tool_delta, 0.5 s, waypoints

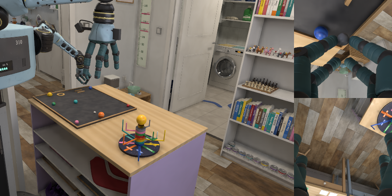R -121 182 712, 0 100 0, 30 0 95, 112, tips 19 -66 131, 19 66 131, -19 66 131, -19 -66 131. L -422 550 1722, 9 91 40, -97 0 23, 14, tips 18 15 131, 19 -14 131, -19 -11 130, -19 10 130. Base. Camera 1400, 3 35 94, 100 -9 0

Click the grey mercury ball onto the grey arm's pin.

R500499500500500500500 L536419471504503512487t501497499i500504499m500501500r500500500 B500500500
